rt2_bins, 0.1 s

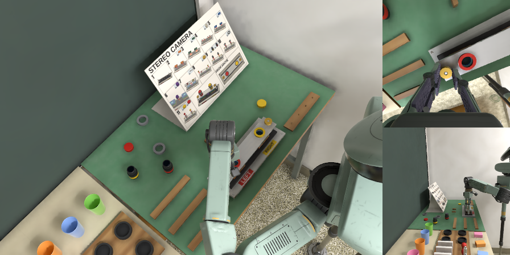R 543 -25 913, 0 0 -100, -67 -74 0, 25. Base. Camera 323 447 2007, 30 -45 -84, -91 -40 -11

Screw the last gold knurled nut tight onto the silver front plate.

0 128 128 128 128 128 127 169 128 128 128
